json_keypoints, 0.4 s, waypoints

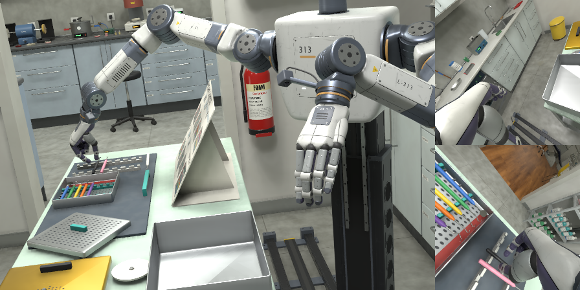R 179 -815 67, -33 10 -94, 54 -80 -27, 5, tips 15 32 124, 15 61 125, 7 43 74, -10 40 66, -21 39 60. L 614 165 248, 0 0 -100, -100 0 0, 96, tips 15 12 123, 21 -106 124, 4 -106 125, -13 -107 122, -28 -104 102. Base. Camera 1487 538 631, -80 -52 -30, -51 85 -11
{"right": {"points": [218.1, -826.1, 179.8, 172.3, -804.7, 70.3, 185.6, -824.5, 63.7], "thumb": [14.9, 32.3, 124.4], "index": [15.5, 60.7, 125.3], "middle": [6.6, 43.3, 74.3], "ring": [-10.0, 40.1, 65.8], "little": [-21.5, 38.8, 59.8]}, "left": {"points": [614.1, 165.1, 368.2, 556.1, 165.0, 248.2, 672.1, 165.0, 248.2], "thumb": [15.1, 12.0, 123.1], "index": [21.1, -105.7, 124.2], "middle": [4.0, -106.2, 125.3], "ring": [-12.5, -106.9, 121.5], "little": [-28.1, -104.4, 102.2]}, "base": [0.0, 0.0, 0.000]}

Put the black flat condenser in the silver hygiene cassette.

{"right": {"points": [200.2, -850.9, 167.1, 146.2, -825.6, 62.2, 159.6, -845.4, 53.6], "thumb": [14.9, 32.7, 123.9], "index": [15.2, 60.6, 126.0], "middle": [6.5, 43.4, 73.8], "ring": [-10.1, 40.0, 65.8], "little": [-21.2, 38.9, 60.0]}, "left": {"points": [614.3, 164.8, 368.0, 556.3, 164.8, 248.0, 672.3, 164.9, 248.0]}, "base": [-0.1, -0.1, -0.001]}
